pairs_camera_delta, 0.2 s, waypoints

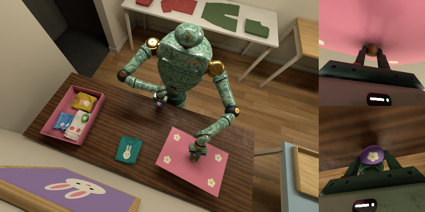R 2 -22 1180, -5 43 90, -95 -31 9, 69. L 239 368 945, -16 86 49, 98 20 -4, 31. Base. Camera 1124, 5 -42 -90

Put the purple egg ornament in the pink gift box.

R: position x=-7 y=-4 z=-14 rotation rx=-0.2 ry=+0.0 rz=+0.0 grip=-3 | L: position x=+1 y=-23 z=-2 rotation rx=-0.1 ry=+1.4 rz=+2.9 grip=-10 | base forward=+0 left=+0 turn_left=+0.0
